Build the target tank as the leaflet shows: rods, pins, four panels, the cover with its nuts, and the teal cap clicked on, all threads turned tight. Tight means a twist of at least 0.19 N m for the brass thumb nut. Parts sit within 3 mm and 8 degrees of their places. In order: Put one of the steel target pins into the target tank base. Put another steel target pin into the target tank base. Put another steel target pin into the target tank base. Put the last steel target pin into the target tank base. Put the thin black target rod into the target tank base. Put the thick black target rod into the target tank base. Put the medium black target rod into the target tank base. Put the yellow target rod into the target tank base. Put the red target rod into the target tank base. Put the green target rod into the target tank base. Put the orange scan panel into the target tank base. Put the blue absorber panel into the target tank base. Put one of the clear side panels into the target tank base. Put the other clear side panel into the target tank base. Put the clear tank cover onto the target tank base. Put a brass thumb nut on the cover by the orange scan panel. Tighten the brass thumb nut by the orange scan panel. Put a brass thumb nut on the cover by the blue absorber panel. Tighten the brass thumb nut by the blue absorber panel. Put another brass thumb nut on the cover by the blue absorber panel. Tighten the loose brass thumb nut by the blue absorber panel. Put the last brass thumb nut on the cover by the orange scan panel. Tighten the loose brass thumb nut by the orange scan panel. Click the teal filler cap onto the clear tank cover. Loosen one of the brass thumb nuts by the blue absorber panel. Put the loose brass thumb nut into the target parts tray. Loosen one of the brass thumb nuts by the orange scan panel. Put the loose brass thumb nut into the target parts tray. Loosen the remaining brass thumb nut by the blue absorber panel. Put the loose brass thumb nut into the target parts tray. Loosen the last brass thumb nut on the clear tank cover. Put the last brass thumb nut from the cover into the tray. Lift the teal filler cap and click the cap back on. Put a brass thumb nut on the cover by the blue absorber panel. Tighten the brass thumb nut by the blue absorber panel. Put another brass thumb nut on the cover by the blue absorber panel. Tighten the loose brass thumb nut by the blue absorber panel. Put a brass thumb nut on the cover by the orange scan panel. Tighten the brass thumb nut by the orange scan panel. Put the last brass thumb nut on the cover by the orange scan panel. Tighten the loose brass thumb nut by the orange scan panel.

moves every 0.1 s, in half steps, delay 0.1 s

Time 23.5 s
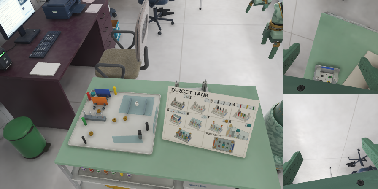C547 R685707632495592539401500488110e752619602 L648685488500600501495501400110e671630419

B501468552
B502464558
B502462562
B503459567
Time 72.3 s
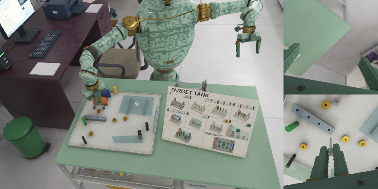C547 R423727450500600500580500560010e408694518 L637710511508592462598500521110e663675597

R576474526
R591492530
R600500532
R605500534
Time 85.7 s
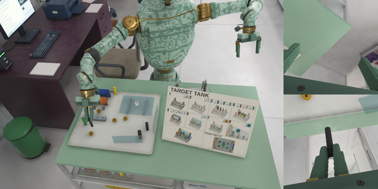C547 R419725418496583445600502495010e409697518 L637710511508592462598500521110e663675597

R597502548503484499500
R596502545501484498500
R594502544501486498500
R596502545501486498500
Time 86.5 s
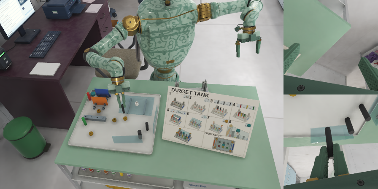C547 R459725438508584446599502517010e408699519 L637710511508592462598500521110e663675597

R595502547503484499500
R593500546502484501500
R596500545500486500500
R596500545501486498500
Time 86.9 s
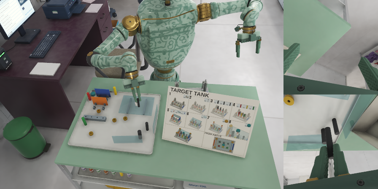C547 R480725448514584447596501528010e414701514 L637710511508592462598500521110e663675597

R593500546503486499500
R591500546500486500500
R593500546500486500500
R595500547501486498500
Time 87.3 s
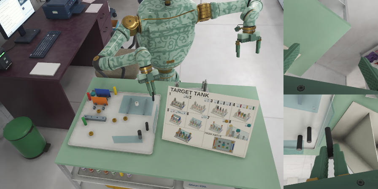C547 R500725457519584449593501537010e424703506 L637710511508592462598500521110e663675597

R593500546501484498500
R593500546500484500500
R595498547502486501500e581506469
R593498546503486499500
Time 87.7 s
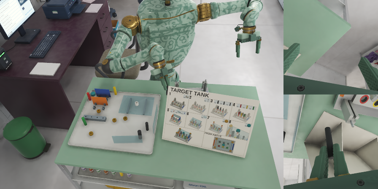C547 R520725467525584452588501547010e439704498 L637710511508592462598500521110e663675597

R593500546501486498500
R591500546500486500500
R591498547500486500500
R591498547501484498500e585504495
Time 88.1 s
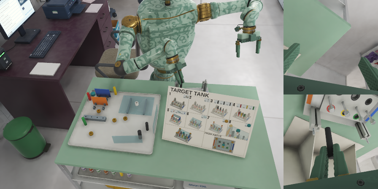C547 R541725477529584455583501556010e457704493 L637710511508592462598500521110e663675597

R590498545501486498500e584508501
R582506542501488498500
R568516533499488497500
R544538523501488498500
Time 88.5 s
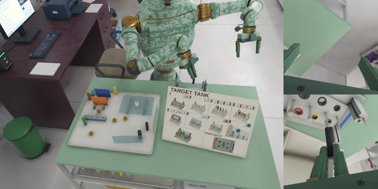C547 R560726486534584458577500564010e475704493 L637710511508592462598500521110e663675597

R523560512501490498500
R509568504
R502566501
R498554499
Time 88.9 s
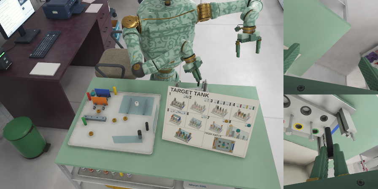C547 R567737490537584461573500569010e479713497 L637710511508592462598500521110e663675597

R498538499
R497520501
hold
R499500502
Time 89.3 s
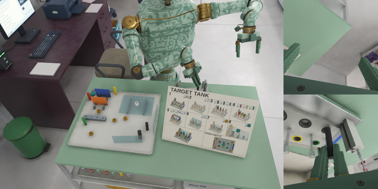C547 R567746490537584461573500569010e477718499 L637710511508592462598500521110e663675597

hold
R500500500
R503498493496500500500
R504496484493500501500
R503500488496500500500
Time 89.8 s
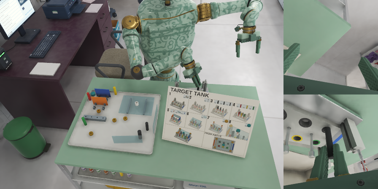C547 R567746489537583459572501569010e478718499 L637710511508592462598500521110e663675597

R502506496498500499500
R500510500
R500508500
R499506502
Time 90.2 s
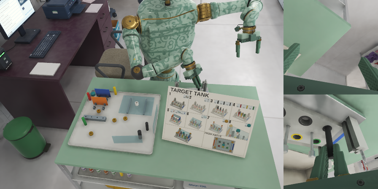C547 R568747488537583458572502569010e478719499 L637710511508592462598500521110e663675597

hold
hold
hold
R500504500
R498508499
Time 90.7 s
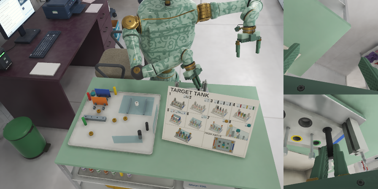C547 R568748488537583458572502569010e478719500 L637710511508592462598500521110e663675597

R498508499
R500506500500500500510
R499502502500500500508
R499500502
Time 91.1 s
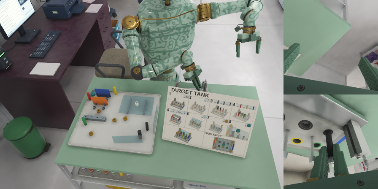C547 R568750487537583458572502569010e477720500 L637710511508592462598500521110e663675597

hold
hold
hold
R500496500
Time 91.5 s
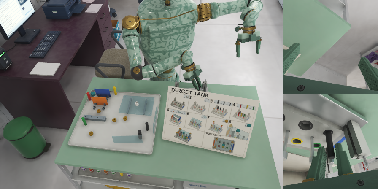C547 R567750488537583458572502569018e477720500 L637710511508592462598500521110e663675597

R500484500
R499470502
R499458502
R499448502
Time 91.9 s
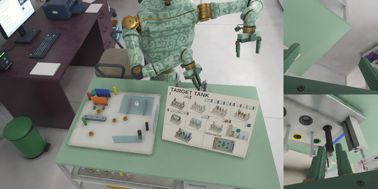C547 R567745488537583458572502569018e478719499 L637710511508592462598500521110e663675597

R499434502
R499422502500500500516
R496418500502504501500
R487424495503506503500
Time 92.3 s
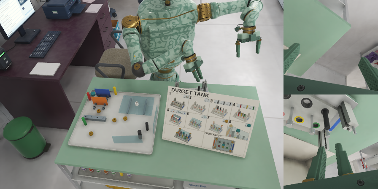C547 R567731488537583458573502569032e480711496 L637710511508592462598500521110e663675597

R468446484503508503500
R446468475503510503500e460476487
R424486465504510502500e436492492
R411496458504510502500e422498495
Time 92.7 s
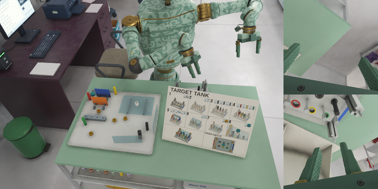C547 R559720483533584458577502564034e477701492 L637710511508592462598500521110e663675597

R406500456503512503500e418500500
R404502455503514503500e417500506
R405502453503512503500e417500510
R404500450505512504500e420500514
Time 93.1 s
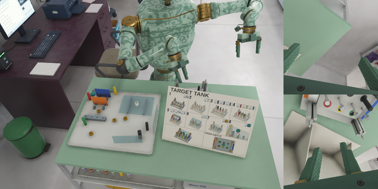C547 R539720474528586457582501557034e459701492 L637710511508592462598500521110e663675597

R407500447505512504500e428500517
R410500446505512504500e435500520
R411500443503514503500
R416500438504514502500
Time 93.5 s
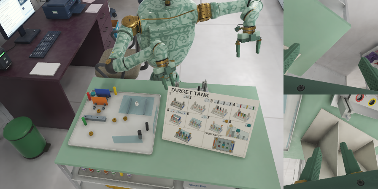C547 R519720462522588458587502549034e443701496 L637710511508592462598500521110e663675597

R422500434504512502500
R423500430503512503500
R427500427503512503500
R432498425504512502500
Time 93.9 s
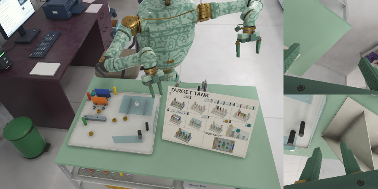C547 R502721447517590459591502541034e434700499 L637710511508592462598500521110e663675597

R435498422504512502500e503500499
R439498419504512502500e514500493
R444500417502512501500
R450500418501512503500
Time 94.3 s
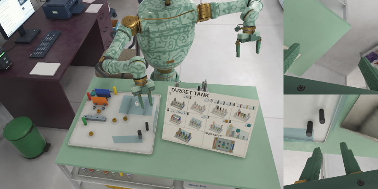C547 R488721430513591462594501533034e434700499 L637710511508592462598500521110e663675597

R456506425501512503500
R464516437502510501500
R475538457501510503500
R489558476499508502500
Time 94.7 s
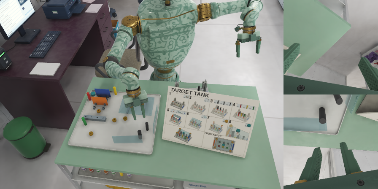C547 R479724415509593463597501526034e441697495 L637710511508592462598500521110e663675597

R496570490
R501568498
R502554501
R502538501
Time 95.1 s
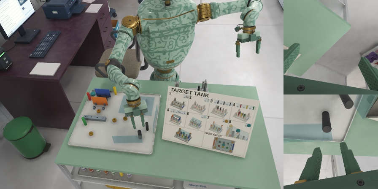C547 R478738413507593463597502524034e442703496 L637710511508592462598500521110e663675597

R500518500
hold
hold
R498512504502500501500
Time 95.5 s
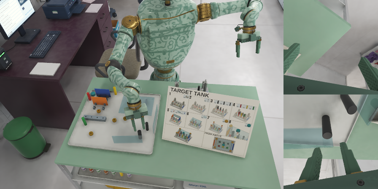C547 R478742413508592463597502524034e442705497 L637710511508592462598500521110e663675597

R495526507
R495532507502500501500
R495532507
R498530504
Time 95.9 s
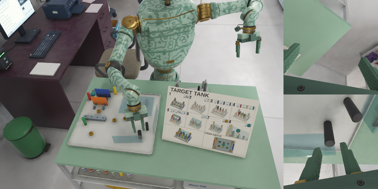C547 R477747414507593464597502524034e442707498 L637710511508592462598500521110e663675597

R499526502
R499520502
R499512502
R500506500
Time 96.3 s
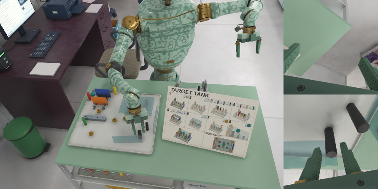C547 R477753414507593464597502524034e442710499 L637710511508592462598500521110e663675597

hold
hold
R499498502502500501465
hold
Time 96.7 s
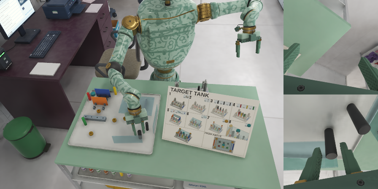C547 R477753414507593464597502524034e442710499 L637710511508592462598500521110e663675597

hold
hold
R500496500
R500482500
R499464502
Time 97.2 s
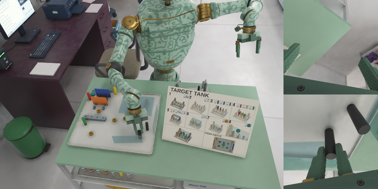C547 R477753414507593465597502524018e442710499 L637710511508592462598500521110e663675597

R499436502
R501414503
R499402502
R500404504
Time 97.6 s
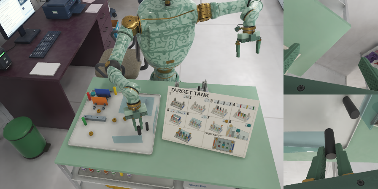C547 R477741414507593465597502524018e441705497 L637710511508592462598500521110e663675597

R506418518500502500500
R512434533
R520460556500502500500
R531486576
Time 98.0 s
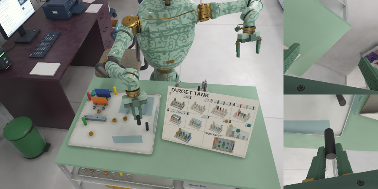C547 R478723418506593464597502523018e440698496 L637710511508592462598500521110e663675597

R538500590503504499500
R545502598503504499500
R552502598
R559502597503502499500
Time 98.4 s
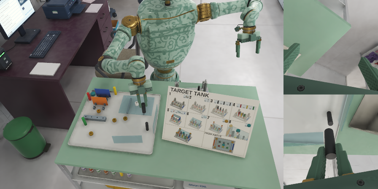C547 R486721436506593463598502520018e432699499 L637710511508592462598500521110e663675597

R563502592504504500500
R567504587504504502500
R573504583502504501500
R578502581
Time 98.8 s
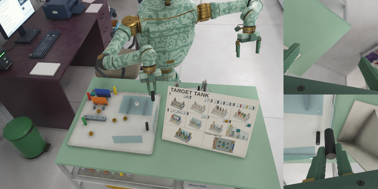C547 R499721455504593463598502518018e433695498 L637710511508592462598500521110e663675597

R581500576503502499500e555476473
R584500568503504499500e568476473
R588502564e579472473
R590500560501502498500e586470478
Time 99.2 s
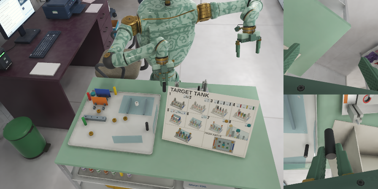C547 R516721471503593463599502515018e444689493 L637710511508592462598500521110e663675597

R589500557501504498500e592472483
R586502554e592476489
R574514545500502500500e580490495
R561528535e567508500
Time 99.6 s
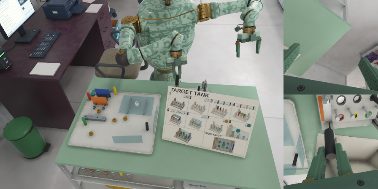C547 R535721483503593462599502512018e464683489 L637710511508592462598500521110e663675597

R536548522501502498500e538534503
R515566511e513556505
R502574501e499566508
R500570500e496564509
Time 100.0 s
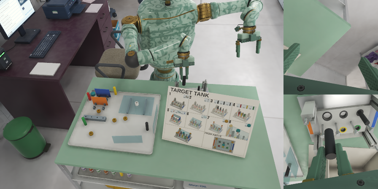C547 R544731488502593463599502511018e473689490 L637710511508592462598500521110e663675597

R500556500e496550509
R498540499e497536507
R497520501e498520506
hold
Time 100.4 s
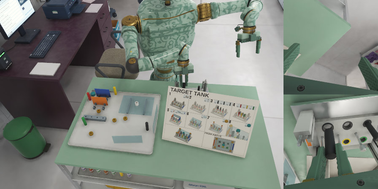C547 R544744488502593463599502511018e473700491 L637710511508592462598500521110e663675597

hold
hold
R500506500
R500512500
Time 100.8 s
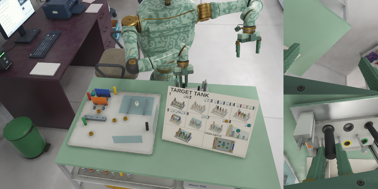C547 R544745488503593462599502511018e472701492 L637710511508592462598500521110e663675597

R499514502
R499510502
hold
hold
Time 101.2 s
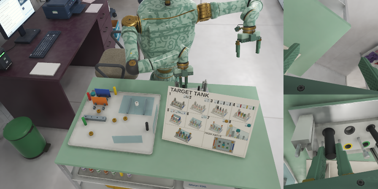C547 R544747488503593463599502511018e472703492 L637710511508592462598500521110e663675597

R500500500
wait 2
R499502502
R499506502
R500508500
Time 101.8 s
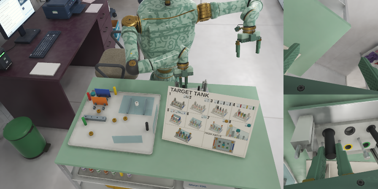C547 R544748488503593463599502511018e472703492 L637710511508592462598500521110e663675597

R500506500499500502510
R500504500499500502508
R500500500500500500500
hold
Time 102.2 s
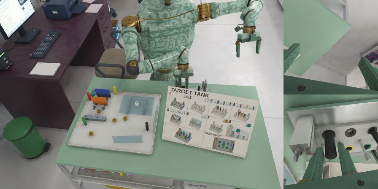C547 R544749488502593462599503511026e473704493 L637710511508592462598500521110e663675597

R497496501
R497484501
R499466502500500500504
R499448502
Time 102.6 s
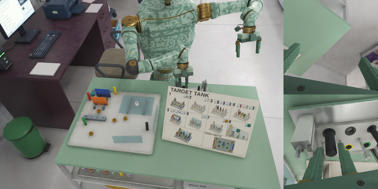C547 R544747488502593462599502511026e472703492 L637710511508592462598500521110e663675597

R494436498500498500500e498454488
R477446488502492501500
R458466476506484501500
R439484465509478499500
